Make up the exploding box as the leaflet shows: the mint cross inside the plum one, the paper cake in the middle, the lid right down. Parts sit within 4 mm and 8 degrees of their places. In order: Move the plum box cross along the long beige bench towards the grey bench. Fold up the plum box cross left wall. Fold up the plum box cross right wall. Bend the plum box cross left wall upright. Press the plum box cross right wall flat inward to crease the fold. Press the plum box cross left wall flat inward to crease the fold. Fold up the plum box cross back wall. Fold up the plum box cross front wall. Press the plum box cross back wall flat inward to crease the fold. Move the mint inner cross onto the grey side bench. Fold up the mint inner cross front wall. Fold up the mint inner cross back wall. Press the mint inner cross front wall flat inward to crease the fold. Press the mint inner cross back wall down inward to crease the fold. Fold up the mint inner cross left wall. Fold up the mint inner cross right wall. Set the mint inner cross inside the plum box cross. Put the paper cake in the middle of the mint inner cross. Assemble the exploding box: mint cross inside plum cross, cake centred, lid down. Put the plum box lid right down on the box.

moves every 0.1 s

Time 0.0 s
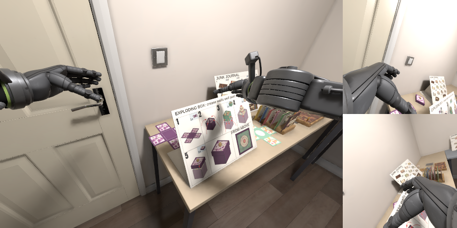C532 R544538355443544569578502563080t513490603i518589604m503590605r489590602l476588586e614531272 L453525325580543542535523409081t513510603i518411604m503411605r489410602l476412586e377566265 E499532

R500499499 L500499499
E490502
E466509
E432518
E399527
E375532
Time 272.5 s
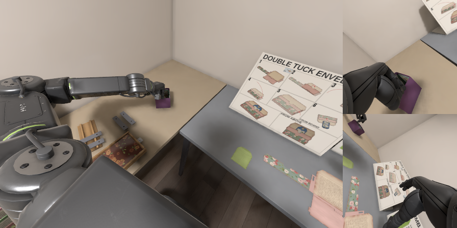C550 R629584261527584547487455588080t513490603i520589604m505590606r492533556l482532550e595561151 L486609371516598513455519413000t518464568i515463603m505464563r491466556l482468550e400558316 E530550

Le500515497
Le499517496
R501499498500502501500t500504501i500492501m500496499 L499494499
R505497495497507503500t500509501i500486501m500490499 L499479499e499507497
R511494490494514506500t500512501i500485501m500489500 L495463497502502500500e495493495
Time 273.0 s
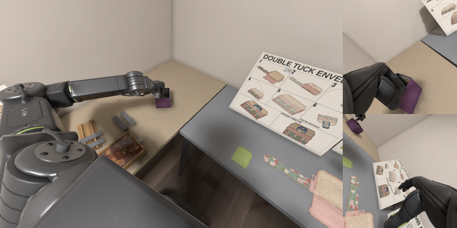C550 R629584260527585545491456589073t513496605i520579605m505583605r492533556l482532550e595561151 L486605371516598513455519413000t518464568i515463603m505464563r491466556l482468550e399562314 E530550

R518491484491521510500t500513500i500488500m500488500 L485450493506506501500
R524488480488527512500t499511500i500488500m500488500 L470447488513514502500
R528486477487532514500t499512500i500489500m500488500 L451453482522524503500
R529485476486534515500t500506500i500495500m500488500e513492510 L438463476527531504500e461411425
R529485476486533514500t500505500i500496500m500495500 L431471474530533504500e474406419
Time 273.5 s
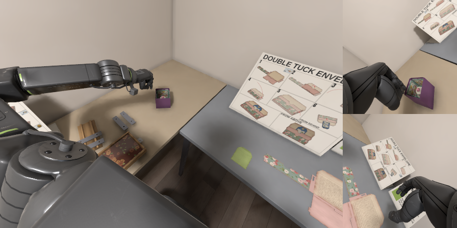C550 R639580252523595520531473591041t513511605i520564605m505565605r492533556l482532550e597556152 L472588366518593531434535433000t518464568i515463603m505464563r491466556l482468550e389544300 E530550

R527487478487530513500t500504500m500496500 L435476475528531504500e491417429
R522490482489525511500m500498500 L447481479523526503500
R516493488492518508500t500501500m500499500 L462487484516519503500
R509496493t501505499i499497499m500497499r500500499l500501499 L478493490
R504498497497505502500t500501500i499500500m500499500r500501500l500501500 L488497495504506501500
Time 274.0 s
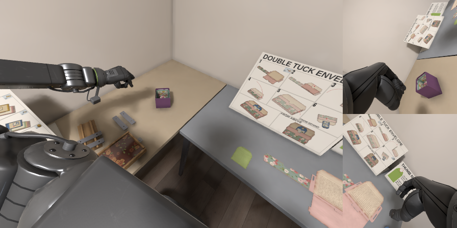C550 R646577246515599503557489581033t513516604i520561605m505562605r492533555l482533550e602554157 L455581360526584548418545465000t518464568i515463603m505464563r491466556l482468550e387520280 E530550

Rt500501500i500501500
L498500499
Rm500501500 L499500500500500500500
hold
Rr500499500 E496499
E479499
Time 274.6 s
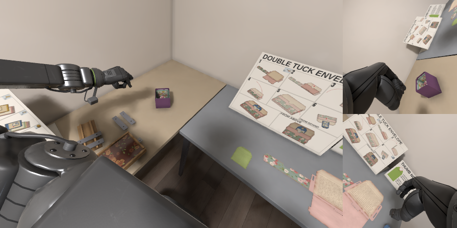C550 R646577247514599502557490581034t513515604i520563605m505563605r492534556l482533550e603554158 L454582360526584548418545466000t518464568i515463603m505464563r491466556l482468550e387518279 E530550

E450498
E416498
E384497
E360496
E346496
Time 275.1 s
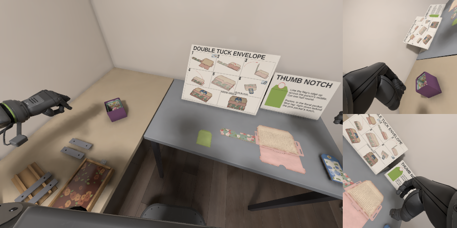C549 R621577316512599509511490599034t513515604i520563605m505563605r492533556l482533550e626554217 L398582322500584555444545430000t518464568i515463603m505464563r491466556l482468550e378519219 E501549

E344496
E354496
E375496
E405497
E441498
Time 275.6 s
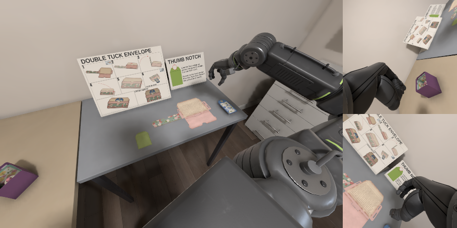C548 R541578374503599514447490584034t513515604i520563605m505563605r492533556l482533550e607554300 L364582239465584542501545411000t518464568i515463603m505464563r491466556l482468550e413519147 E462548

hold
hold
hold
hold
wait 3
B500500502
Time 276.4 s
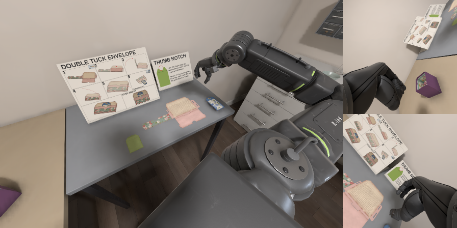C548 R532578377502599514441490580034t513515604i520563605m505563605r492533556l482533550e602554307 L364582230463584540507545411000t518464568i515463603m505464563r491466556l482468550e419519141 E458548

B499500507
B499500514
B498500520
B498501525
B497501531
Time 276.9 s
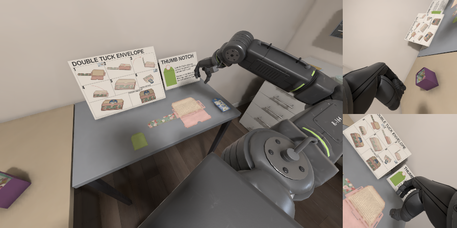C548 R532578377502599514441490580034t513515604i520563605m505563605r492533556l482533550e603554306 L364582230463584540507545411000t518464568i515463603m505464563r491466556l482468550e418519142 E458548

B497501537
B496501542
B495501547
B495501552
B495501558
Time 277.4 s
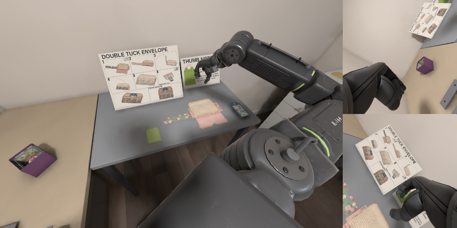C548 R532578377502599514441490580034t513515604i520563605m505563605r492533556l482533550e604554306 L364582230463584540507545411000t518464568i515463603m505464563r491466556l482468550e417519143 E458548

B494501562
B493501566
B493501570
B494501574
B493501577
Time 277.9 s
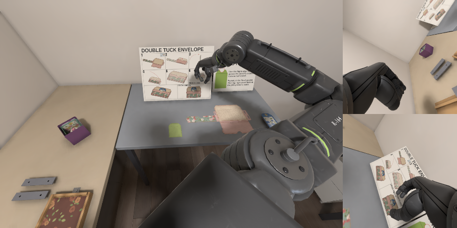C548 R532578377502599514441490580034t513515604i520563605m505563605r492533556l482533550e604554305 L364582230463584540507545411000t518464568i515463603m505464563r491466556l482468550e417519144 E458548

B493501580
B492501583
B492501586
B492502587
B492502589
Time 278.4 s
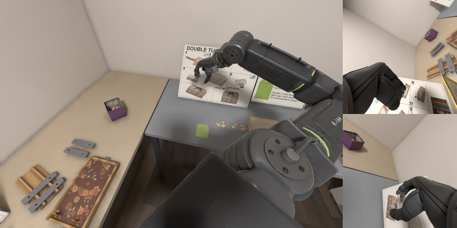C548 R532578377502599514441490580034t513515604i520563605m505563605r492533556l482533550e604554305 L364582230463584540507545411000t518464568i515463603m505464563r491466556l482468550e416519144 E458548

B491501590
B491501591
B492501591
B492501590
B491501590
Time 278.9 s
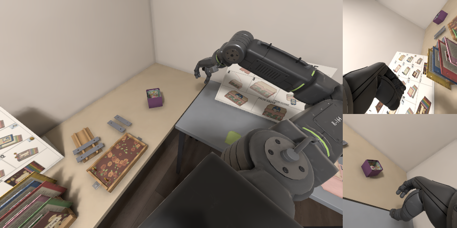C548 R532578377503599514441490580034t513515604i520563605m505563605r492533556l482533550e605554305 L364582230463584540507545411000t518464568i515463603m505464563r491466556l482468550e416519144 E458548

B491502589
B492502589
B492501587
B492501584
B492501581
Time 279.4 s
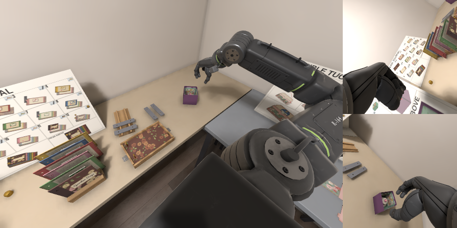C548 R532578377503599514441490580034t513515604i520563605m505563605r492533556l482533550e604554305 L364582230463584540507545411000t518464568i515463603m505464563r491466556l482468550e417519144 E458548

B493501579
B493501577
B493501573
B494501569
B494501564
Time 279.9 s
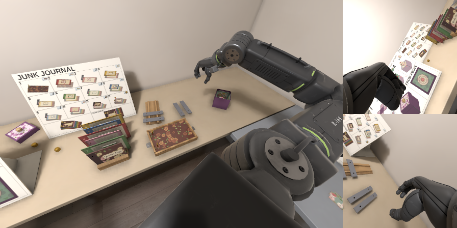C548 R532577377503599514441490580034t513515604i520563605m505563605r492533556l482533550e604554305 L364582230463584540507545411000t518464568i515463603m505464563r491466556l482468550e417519144 E458548

B494501560
B495501556
B496501551
B496501545
B496501540
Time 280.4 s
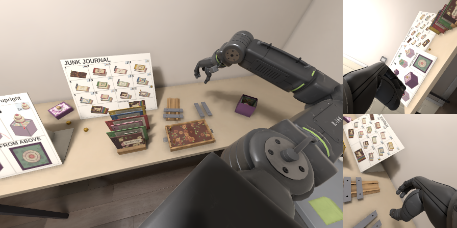C548 R532578377503599514441490580034t513515604i520563605m505563605r492533556l482533550e603554306 L364582230463584540507545411000t518464568i515463603m505464563r491466556l482468550e418519142 E458548

B497501535
B497501529
B498500523
B498500517
B499500512
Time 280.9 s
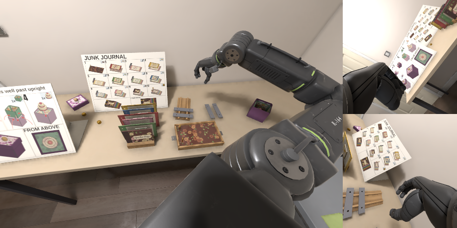C548 R532578377503599514441490580034t513515604i520563605m505563605r492533556l482533550e602554307 L364582230463584540507545411000t518464568i515463603m505464563r491466556l482468550e419519142 E458548

hold
B502500506
B505500514
B509501528
B513501541
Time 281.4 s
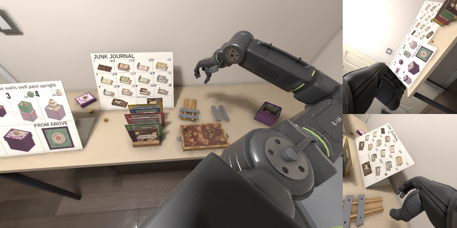C548 R532578377502599514441490580034t513515604i520563605m505563605r492533556l482533550e603554306 L364582230462584540506545411000t518464568i515463603m505464563r491466556l482468550e418519142 E458548

B517501553
B521502562
B523502570
B525503576
B526503580
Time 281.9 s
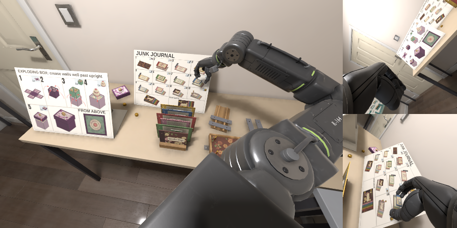C548 R532578377502599514441490580034t513515604i520563605m505563605r492533556l482533550e605554303 L364582230463584540507545411000t518464568i515463603m505464563r491466556l482468550e418519143 E458548

B527503581
L500500499 B526502580
B525502576
B523502571
B520502563
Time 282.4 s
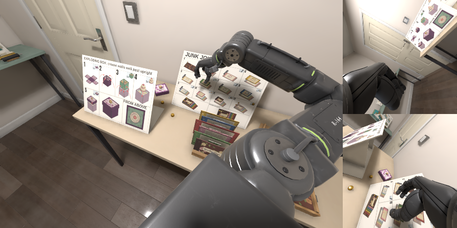C548 R532578376503599514441490580034t513515604i520563605m505563605r492533556l482533550e605554304 L364582230463584540507545411000t518464568i515463603m505464563r491466556l482468550e418519142 E458548

B517502554
B514502543
B510501531
B506500517
hold
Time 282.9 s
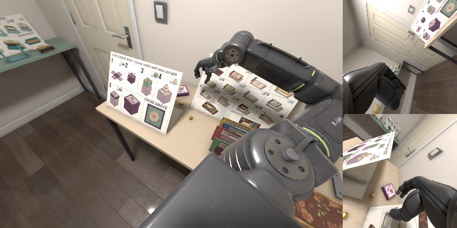C548 R532578376503599514441490580034t513515604i520563605m505563605r492533556l482533550e603554307 L364582230463584540507545411000t518464568i515463603m505464563r491466556l482468550e420519141 E458548

hold
hold
hold
hold
R492500510499501499500
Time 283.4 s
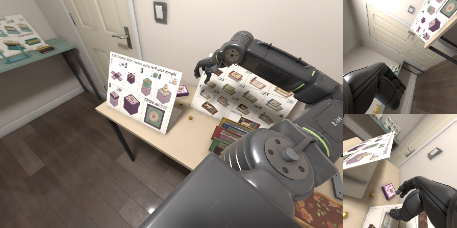C548 R532578377502599514441490580034t513515604i520563605m505563605r492533556l482533550e602554307 L364582230463584540507545411000t518464568i515463603m505464563r491466556l482468550e419519141 E458548

R485500521499502498500
R477501534498503497500
R472502542498503497500
R471505547498503496500
R472507550498504496500
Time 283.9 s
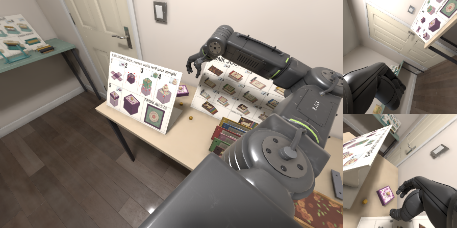C548 R523578390507599511444495582034t513515604i520563605m505563605r492533556l482533550e593551320 L364582230463584540507545411000t518464568i515463603m505464563r491466556l482468550e419519141 E458548

R475511551498504496500
R478515551499504496500
R481522549499505496500
R484529546500506496500
R488537540501507496500
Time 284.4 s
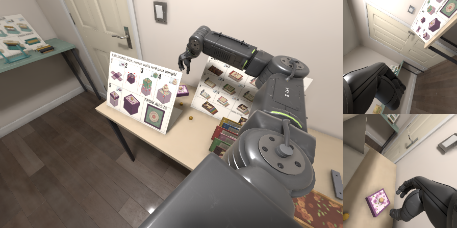C548 R515586409513599507449500586034t513515604i520563605m505563605r492533556l482533550e578550335 L364582230463584540507545411000t518464568i515463603m505464563r491466556l482468550e419519141 E458548

R491544535502508496500e469505520
R494548529503509496500e473506517
R495549525503509497500
R497543520502507497500
R498534515502506498500
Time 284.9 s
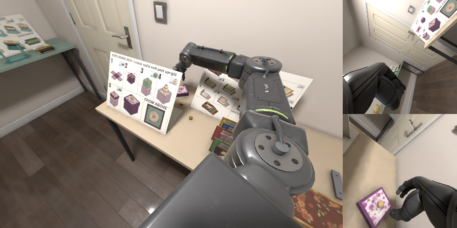C548 R512604420518598507458501591034t513515604i520563605m505563605r492533556l482533550e566552341 L364582230463584540507545411000t518464568i515463603m505464563r491466556l482468550e420519141 E458548

R499521509
R500511504
hold
hold
hold
R501511499
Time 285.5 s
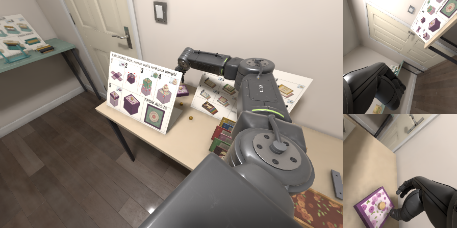C548 R512608422519598508461500592034t513515604i520563605m505563605r492533556l482533550e563554342 L364582230463584540507545411000t518464568i515463603m505464563r491466556l482468550e420519141 E458548

R502523498
R502531498
R502532498
R501529499
R501526499
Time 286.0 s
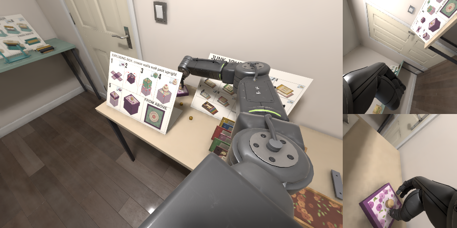C548 R512618422519598508461500592034t513515604i520563605m505563605r492533556l482533550e562557342 L364582230463584540507545411000t518464568i515463603m505464563r491466556l482468550e420519141 E458548

R500518499
hold
hold
hold
hold
Rt500503500i500497500m500498500
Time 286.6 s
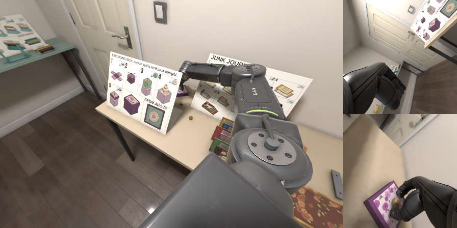C548 R512623422519598508461500592034t513516604i520563605m505563605r492533556l482533550e561559343 L364582230463584540507545411000t518464568i515463603m505464563r491466556l482468550e420519141 E458548

Rt500505500i500495500m500495500
Rt500505500
Rt500505500i500495500m500495500
Rt500504500i500495500m500495500
Rt500504500i500495500m500495500
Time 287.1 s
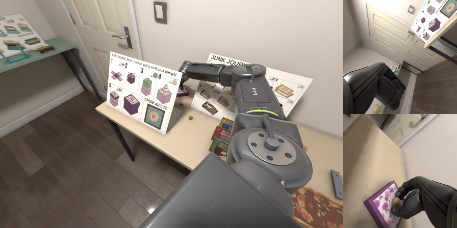C548 R512623422519598508461500592020t513522605i520555605m505556605r492533556l482533550e561559343 L364582230463584540507545411000t518464568i515463603m505464563r491466556l482468550e420519141 E458548

Rt500504500i500495500m500495500
Rt500504500i500495500m500495500
Rt500505500i500495500m500495500
Rt500501500i500499500m500499500
Rt500507498i499498499m500499499r500501499l501500499
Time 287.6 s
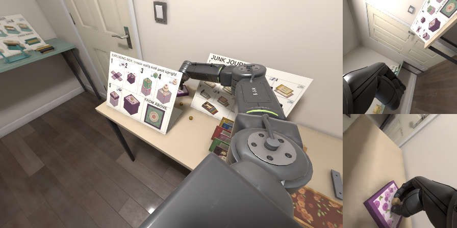C548 R512623422519598508461500592015t513524605i520552606m505552606r492533555l482533550e561559343 L364582230463584540507545411000t518464568i515463603m505464563r491466556l482468550e420519141 E458548

Rt501511496i499496498m500497498r500500497l501500498
hold
Rt501510497i499494498m500495498l501500498
Rr500500498l500500498
Rr500500498
Rr500500498l500500498
hold
Rr500500498l500500498
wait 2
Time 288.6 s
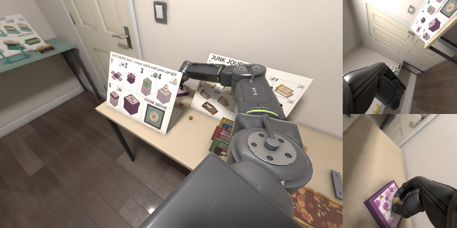C548 R512623422519598508461500592013t513525604i520552605m506552605r492533550l482533545e561559343 L364582230463584540507545411000t518464568i515463603m505464563r491466556l482468550e420519141 E458548

R501491499r500501498l500501498
R501482499
R501472499
R500466498
R500462497
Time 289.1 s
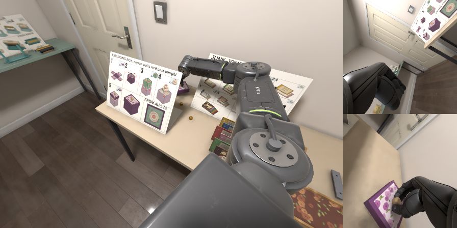C548 R512615422519598508461500592013t513525604i520552605m506552605r492534548l482534543e563557342 L364582230463584540507545411000t518464568i515463603m505464563r491466556l482468550e420519141 E458548

R501461494r500501499l500501500
R503457490499497501500
R503453486499494502500
R505449481498492503500
R506447477499491503500m499495498r499501500
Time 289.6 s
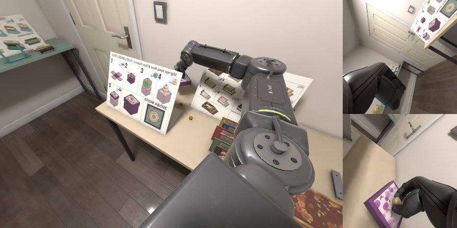C548 R513598417517598508456500590013t513525604i520552605m506552605r492535547l481535543e568553340 L364582230463584540507545411000t518464568i515463603m505464563r491466556l482468550e420519141 E458548

R509449471498491503500
R511453465499491503500
R514459459499493504500
R517466454500494504500
R520474450500495504500
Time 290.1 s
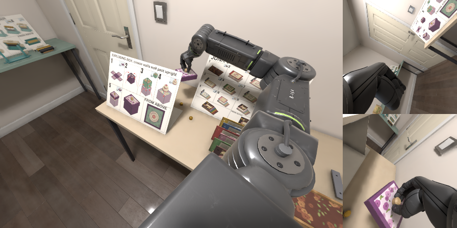C548 R518581403511599509447498585013t513525604i520552605m505551605r491536547l481535543e580550333 L364582230463584540507545411000t518464568i515463603m505464563r491466556l482468550e419519141 E458548

R523479448500496503500
R526483447500496503500e538505463
R528486448500497503500e535508461 Le500500501
R530490448499497502500e533511458
R530492451499497502500
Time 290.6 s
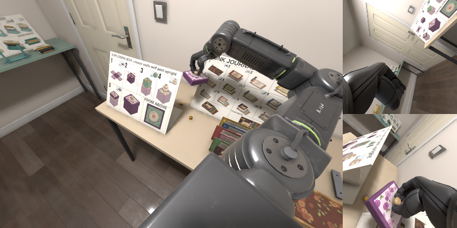C548 R528575384507599511443495582013t513525604i520552605m505551605r491536547l481535543e595551318 L364582230463584540506545411000t518464568i515463603m505464563r491466556l482468550e419519141 E458548

R527494457
R521496466499498502500e520503467
R514497478e512499478
hold
hold
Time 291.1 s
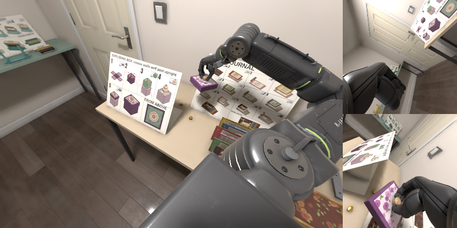C548 R534574374505599511441495581013t513525604i520552605m505551605r491536547l481535543e602553307 L364582230463584540507545411000t518464568i515463603m505464563r491466556l482468550e419519141 E458548

hold
hold
hold
B498501496
B493502484
B486505468
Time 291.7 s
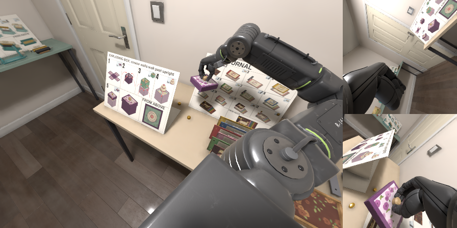C548 R535574373505599510441495581013t513525604i520552605m505551605r491536547l481535543e602553307 L364583230463584540507545411000t518464568i515463603m505464563r491466556l482468550e420519140 E458548

B479507452
B473510439
B469511431
B468512428
B470511431
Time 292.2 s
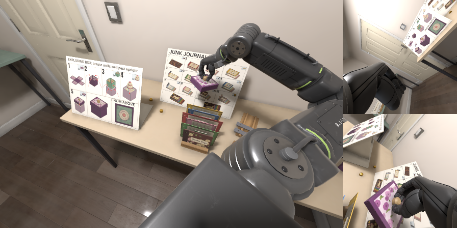C548 R534574374505599510441495581013t513525604i520552605m505551605r491536547l481535543e599553310 L364582230463584540506545411000t518464568i515463603m505464563r491466556l482468550e420519140 E458548

B473510438
B478508449
B484506464
B492503481
B498500492
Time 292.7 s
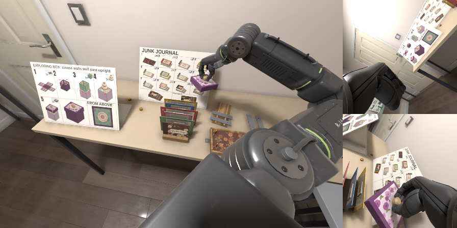C548 R534574374505599510441494581013t513525604i520552605m505551605r491536547l481535543e602553307 L364582230462584540507545411000t518464568i515463603m505464563r491466556l482468550e419519142 E458548

R498501502500500499500 B501498491
B501496482
B501495472
B502493463
B502492454
